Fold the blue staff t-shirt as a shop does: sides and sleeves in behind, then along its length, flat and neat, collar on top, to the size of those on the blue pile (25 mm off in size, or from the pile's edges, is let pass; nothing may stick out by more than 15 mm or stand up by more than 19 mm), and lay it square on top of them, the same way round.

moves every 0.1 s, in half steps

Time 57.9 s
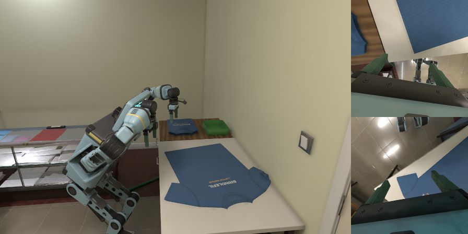C519 R461639548501600500528499596110e422617490 L494647653500600500473500404110e441608706

hold
R504500499 L501500506
R508500498 L501498514500498500500
R514500497500498498500 L502498526
R519498495499496496500 L504498536500496500500
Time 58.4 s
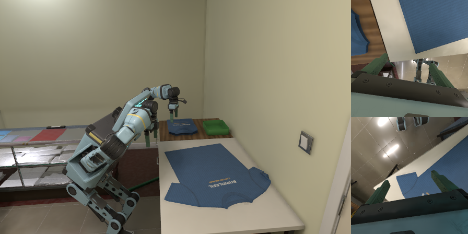C519 R463639548502600500527499596110e423617490 L495647657500600500474500403110e440609707

R523498495499496496500 L505496546500494500500
R530500495499496496500 L505496554500494500500
R536500494499494496500 L507494564500494500500
R541498490499494494500 L507494574500492500500
R543498490499494494500 L508494578500490500500e480518527
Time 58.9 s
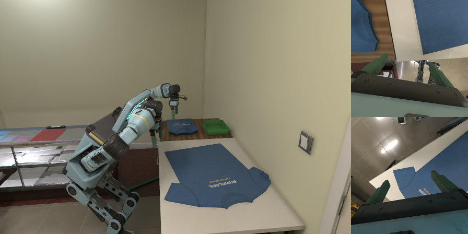C519 R472639546506600500523499597110e426619492 L496645674500600499480499402110e437614715

R543498490499494494500 L507494581502492500500e474506519
R545498489499494494500 L507494581502492500500e467494510
R545498489499494494500 L508494578500492500500e468488503
R545498491499494494500 L509492580500490500500e471484499
R545498489500494492500 L509492580502490500500e477488499
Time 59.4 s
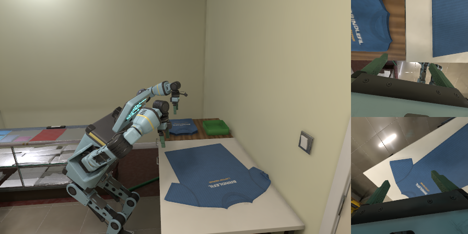C519 R484638543511599499517499599110e429619496 L498644696500600499489499401110e429614717

R545498489498494492500 L509494580502492500500e485490497
R545498489499494494500 L509494580500492500500e489492496
R545498491499492494500 L509494580500492500500e498498499
R543498492499492494500 L509494580502492500500
R543498490499494494500 L509494580502490500500e508502498
